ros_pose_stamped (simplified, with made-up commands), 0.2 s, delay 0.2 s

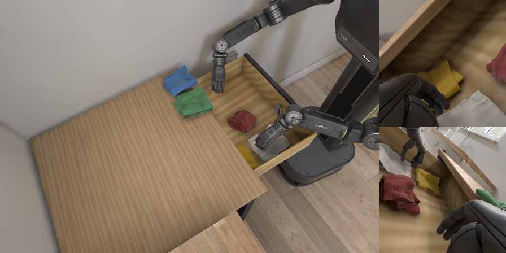R 513 -272 760, 12 21 -97, 46 86 24, 29, tips 13 19 105, 18 60 106, 3 60 105, -10 61 102, -23 62 92. L 462 52 718, 5 1 -100, -100 -7 -5, 26, tips 13 -19 104, 18 -57 105, 3 -58 105, -10 -56 102, -24 -58 92. Base. Camera 873 429 1802, -11 -48 -87, -92 38 -9
right_pose: {position: {x: 0.5125, y: -0.2722, z: 0.7602}, orientation: {x: 0.241, y: 0.963, z: 0.119, w: 0.030}}
right_gripper: {position: 0.0292}
right_thumb: {thumb_x: 0.0128, thumb_y: 0.0186, thumb_z: 0.1049}
right_index: {index_x: 0.0176, index_y: 0.0603, index_z: 0.1057}
right_middle: {middle_x: 0.0032, middle_y: 0.0604, middle_z: 0.1052}
right_ring: {ring_x: -0.0104, ring_y: 0.0609, ring_z: 0.1021}
right_little: {little_x: -0.0234, little_y: 0.0622, little_z: 0.0921}
left_pose: {position: {x: 0.4620, y: 0.0523, z: 0.7177}, orientation: {x: -0.730, y: 0.683, z: -0.017, w: 0.019}}
left_gripper: {position: 0.0258}
left_thumb: {thumb_x: 0.0129, thumb_y: -0.0192, thumb_z: 0.1043}
left_index: {index_x: 0.0177, index_y: -0.0570, index_z: 0.1055}
left_middle: {middle_x: 0.0035, middle_y: -0.0581, middle_z: 0.1054}
left_ring: {ring_x: -0.0103, ring_y: -0.0562, ring_z: 0.1025}
left_little: {little_x: -0.0236, little_y: -0.0582, little_z: 0.0917}
base: {forward: 0.0000, left: 0.0000, turn_left: 0.000}

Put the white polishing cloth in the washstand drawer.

right_pose: {position: {x: 0.5126, y: -0.2721, z: 0.7602}, orientation: {x: 0.241, y: 0.963, z: 0.119, w: 0.030}}
right_gripper: {position: 0.0290}
right_thumb: {thumb_x: 0.0129, thumb_y: 0.0186, thumb_z: 0.1049}
right_index: {index_x: 0.0175, index_y: 0.0601, index_z: 0.1057}
right_little: {little_x: -0.0234, little_y: 0.0621, little_z: 0.0921}
left_pose: {position: {x: 0.4718, y: 0.0535, z: 0.7101}, orientation: {x: -0.728, y: 0.685, z: -0.017, w: 0.019}}
left_gripper: {position: 0.0167}
left_thumb: {thumb_x: 0.0130, thumb_y: -0.0243, thumb_z: 0.1038}
left_index: {index_x: 0.0177, index_y: -0.0540, index_z: 0.1049}
left_middle: {middle_x: 0.0034, middle_y: -0.0547, middle_z: 0.1049}
left_ring: {ring_x: -0.0103, ring_y: -0.0557, ring_z: 0.1024}
left_little: {little_x: -0.0235, little_y: -0.0586, little_z: 0.0917}
